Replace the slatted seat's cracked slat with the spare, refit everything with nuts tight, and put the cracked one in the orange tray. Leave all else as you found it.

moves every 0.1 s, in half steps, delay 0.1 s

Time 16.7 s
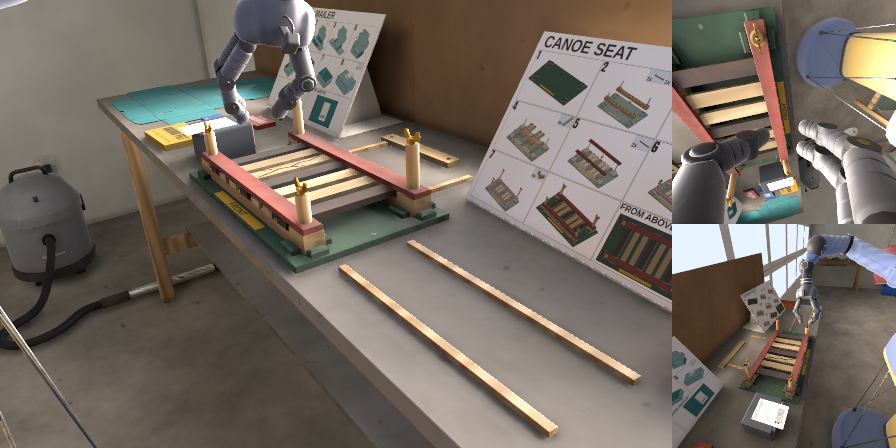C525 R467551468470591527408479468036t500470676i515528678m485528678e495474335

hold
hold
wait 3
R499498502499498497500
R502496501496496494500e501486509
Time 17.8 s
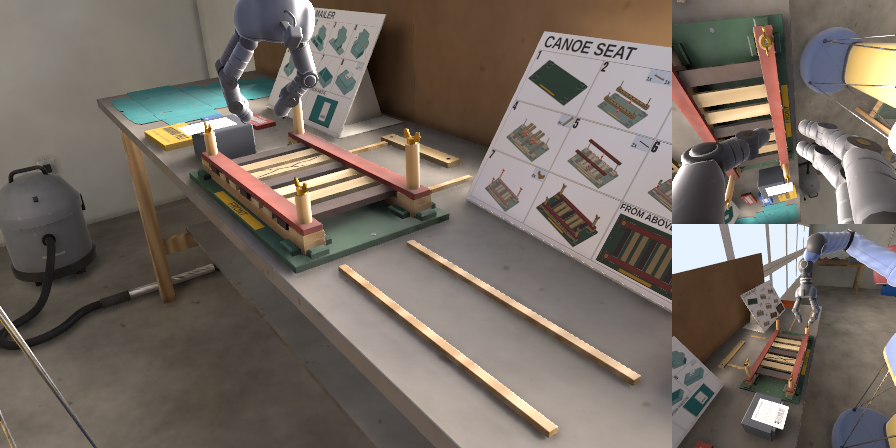C525 R468551468474594522408483464036t500470676i515528678m485528678e494464341

R519486497489488484500e486440533
R521484496488488482500e482434536
R522482494488490482500e480434535
R524482491488490482500e477432534
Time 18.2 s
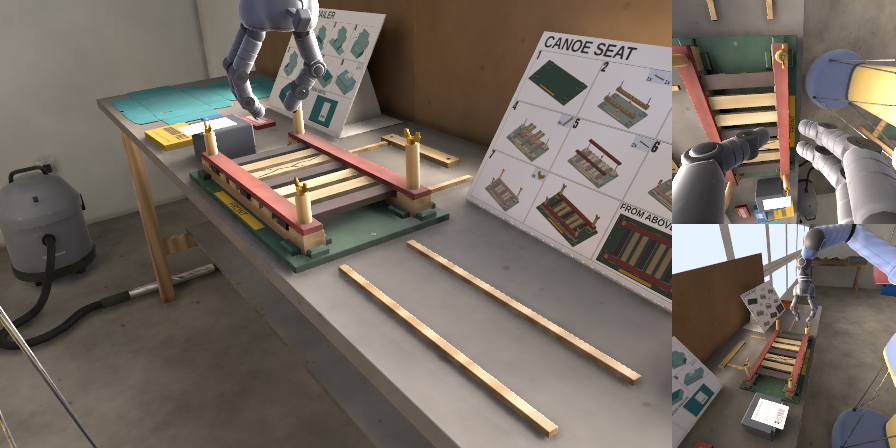C525 R473549467484598514410491457036t500470676i515528678m485528678e490451348

R524480489487490484500e475436533
R524478491487492484500e474440530
R524478491489494484500e476448526
R519480491490494487500e478456521
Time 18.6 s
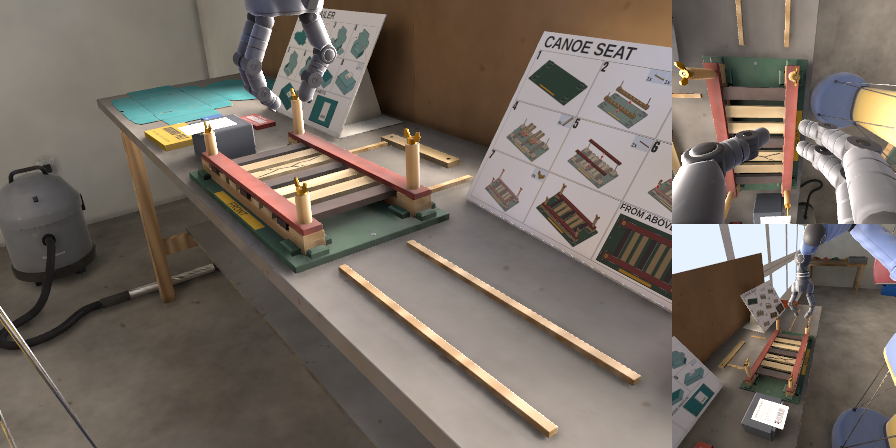C525 R479545465494600505412497452036t500470676i515528678m485528678e484438354

R514484493493496491500e485470515
R507488494494498493500e489482510
Re496492505
hold
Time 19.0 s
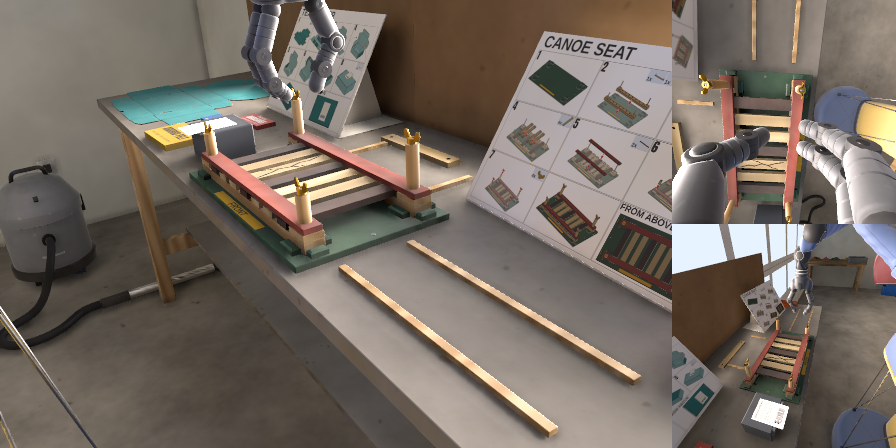C525 R482542463500600500413500450036t500470676i515528678m485528678e482433357

R497498501
hold
hold
R495514487
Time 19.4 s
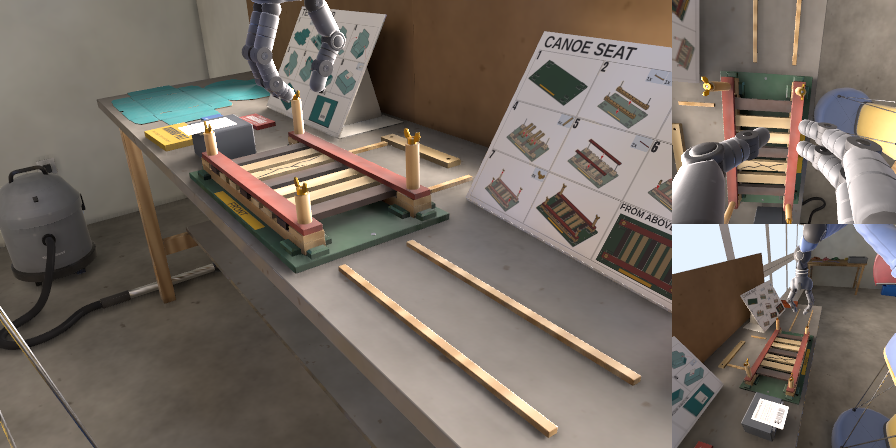C525 R482542463500600500413500450036t500470676i515528678m485528678e482433357

R494534469
R492554449
R491564440e513544445
R490570441e513546449
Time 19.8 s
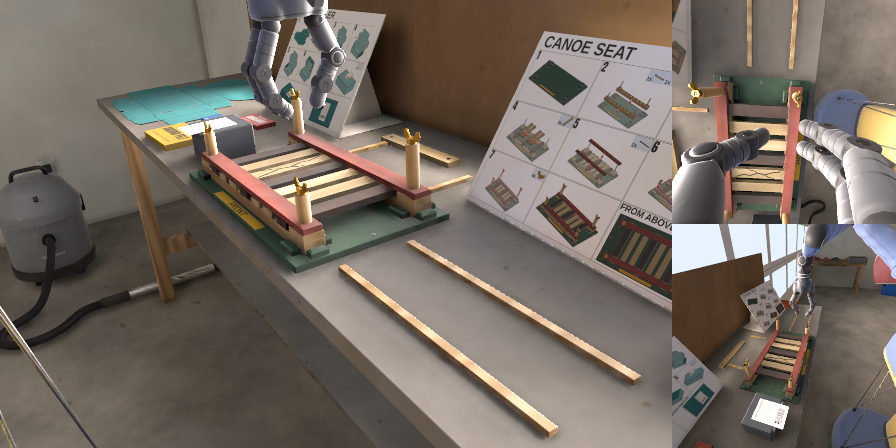C525 R482551456500600500413500450036t500470676i515528678m485528678e484439349

R491568450e514546458
R494560469e514540473
R495544487
R494524498
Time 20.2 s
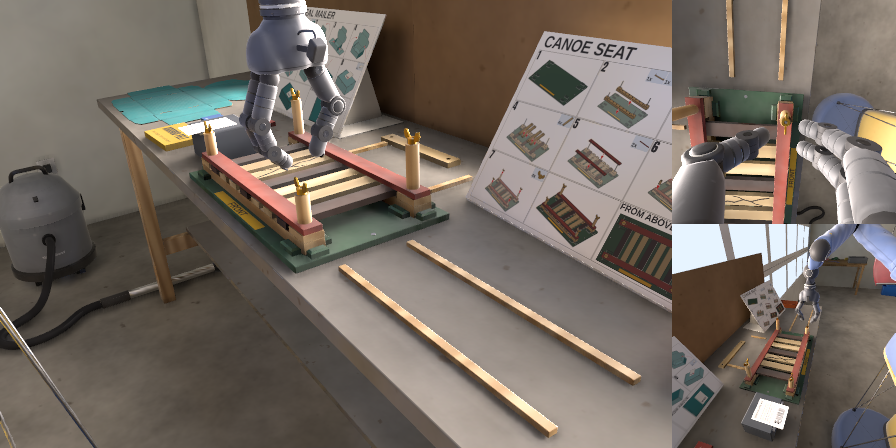C525 R481565447500600500413500450036t500470676i515528678m485528678e487447344

hold
hold
hold
hold
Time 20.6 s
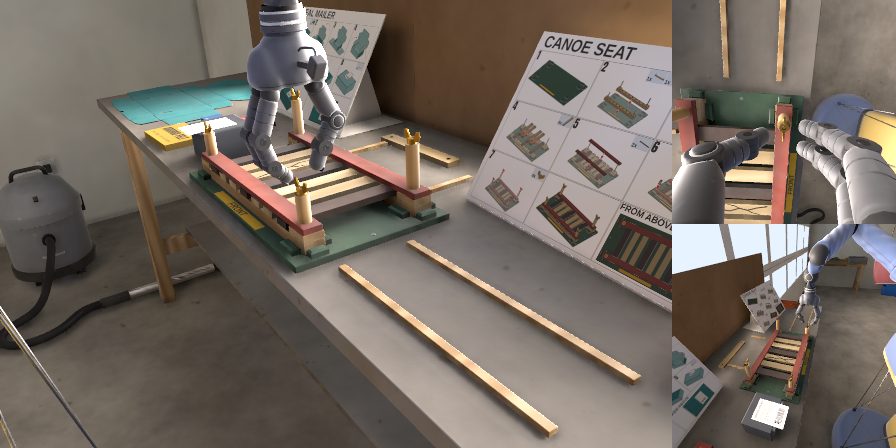C525 R481567446500600500413500450036t500470676i515528678m485528678e487447344

hold
hold
R498514499500498500500t500505500i500495500m500495500
R498532499
R498540499500498500500
